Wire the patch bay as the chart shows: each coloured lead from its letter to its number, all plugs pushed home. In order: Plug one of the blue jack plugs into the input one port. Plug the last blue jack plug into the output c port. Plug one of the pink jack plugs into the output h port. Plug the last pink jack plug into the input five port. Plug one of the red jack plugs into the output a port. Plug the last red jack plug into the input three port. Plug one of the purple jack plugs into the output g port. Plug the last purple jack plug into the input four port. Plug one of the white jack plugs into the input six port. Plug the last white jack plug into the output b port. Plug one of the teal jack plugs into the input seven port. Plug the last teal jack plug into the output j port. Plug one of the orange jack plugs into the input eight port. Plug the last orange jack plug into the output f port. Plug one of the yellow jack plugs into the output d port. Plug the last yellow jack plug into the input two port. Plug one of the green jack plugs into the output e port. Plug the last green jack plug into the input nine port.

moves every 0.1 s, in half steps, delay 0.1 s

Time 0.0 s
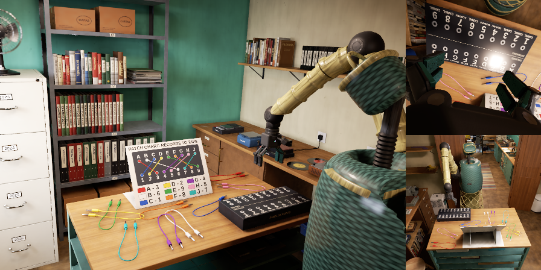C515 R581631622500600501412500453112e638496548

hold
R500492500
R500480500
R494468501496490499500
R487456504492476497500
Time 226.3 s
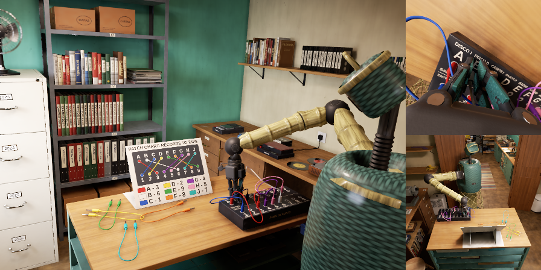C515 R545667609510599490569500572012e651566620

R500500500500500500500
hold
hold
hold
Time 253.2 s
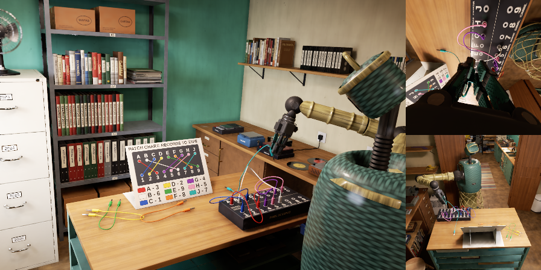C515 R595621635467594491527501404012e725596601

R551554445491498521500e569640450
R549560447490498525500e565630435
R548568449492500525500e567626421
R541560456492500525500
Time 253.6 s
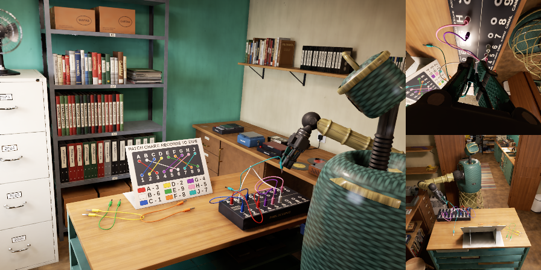C515 R606634624450586486527500404012e739626587

R527548470493500519500
R515542480496500515500
R510530485496500512500
R508520489497500508500
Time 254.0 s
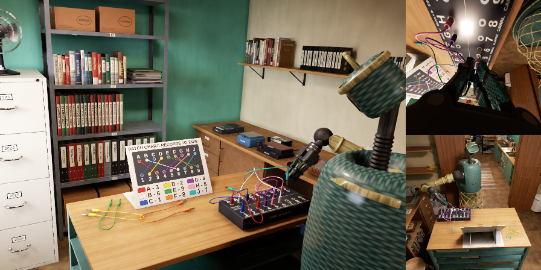C515 R611643619440578483527500404012e745641576

R503510494
hold
hold
hold
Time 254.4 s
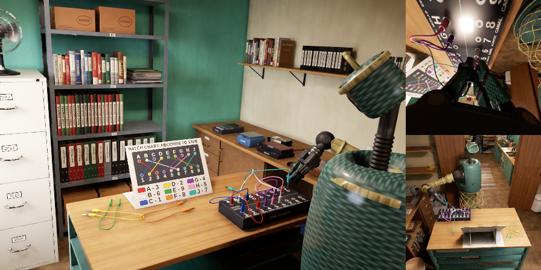C515 R612645618439577482527500404012e746643574

hold
hold
R500502500
R500508500
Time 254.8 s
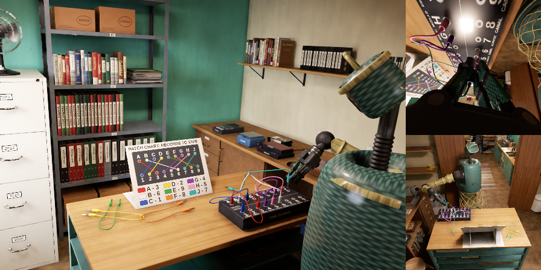C515 R612645618439577482527500404012e746643574

R502518500500500502500
R504534501
R504546503
R504548503
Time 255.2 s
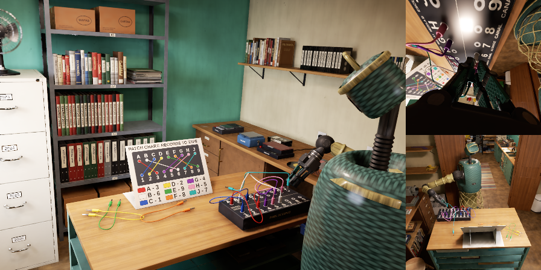C515 R613652619438577482528500404012e747645572

R504542501e504518485
R502530500502500500500
R500518498
R498508498
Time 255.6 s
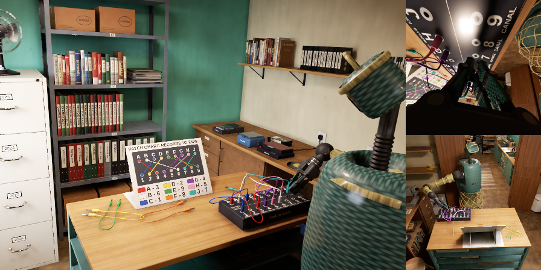C515 R613660619438577482528500404012e748648569

hold
hold
hold
R500502498
R502506498
